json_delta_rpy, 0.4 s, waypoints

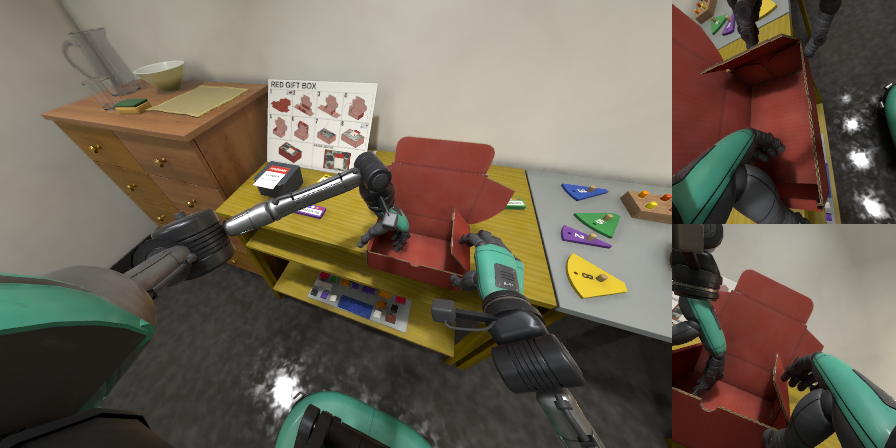R 486 -82 814, 56 24 -80, 83 -6 56, 64, tips 15 8 124, 20 87 126, 4 87 125, -12 88 122, -27 89 109. L 514 90 755, -17 32 -93, -46 81 36, 89, tips 15 5 124, 21 -98 126, 4 -99 125, -13 -99 121, -28 -98 105. Base. Camera 166 32 1223, 60 30 -74, 37 -92 -8

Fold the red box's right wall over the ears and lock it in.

{"right": {"position": {"x": 4.0, "y": 17.6, "z": -10.9}, "rotation": {"roll": -11.3, "pitch": 13.4, "yaw": 3.1}, "thumb": {"thumb_x": 0.0, "thumb_y": 0.5, "thumb_z": -0.2}, "index": {"index_x": 2.1, "index_y": 0.4, "index_z": -1.0}, "ring": {"ring_x": 0.0, "ring_y": 0.5, "ring_z": 0.0}, "little": {"little_x": -0.1, "little_y": 0.5, "little_z": -0.2}}, "left": {"position": {"x": -2.8, "y": 3.6, "z": -10.7}, "rotation": {"roll": 1.7, "pitch": 1.6, "yaw": -0.1}, "grip": 0.96, "thumb": {"thumb_x": 0.2, "thumb_y": -1.0, "thumb_z": 0.0}, "index": {"index_x": 0.9, "index_y": -0.4, "index_z": 0.0}, "middle": {"middle_x": -0.1, "middle_y": -6.1, "middle_z": 0.6}, "ring": {"ring_x": 0.1, "ring_y": 0.5, "ring_z": 0.1}}, "base": {"forward": 0.0, "left": 0.1, "turn_left": 0.0}}
